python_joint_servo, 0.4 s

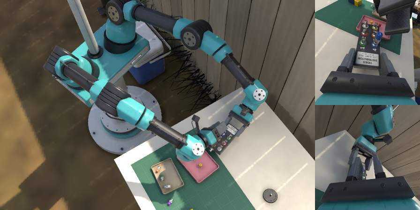R joints -5 63 58 72 64 9, 789 26 140, 16 98 -14, 60 1 80, 28. L joints 0 71 40 47 75 74, 818 74 66, 0 -91 -42, -100 0 -1, 60. Camera 1122 -541 1585, -37 29 -88, 74 67 -10
right.servo_j([-0.086, 1.099, 1.013, 1.259, 1.111, 0.165])
right.gripper.move(0.028)
left.servo_j([-0.003, 1.234, 0.703, 0.818, 1.309, 1.299])
left.gripper.move(0.060)

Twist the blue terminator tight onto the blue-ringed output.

right.servo_j([-0.152, 1.177, 0.739, 0.841, 1.333, -0.032])
left.servo_j([-0.002, 1.234, 0.701, 0.823, 1.313, 1.298])
left.gripper.move(0.050)
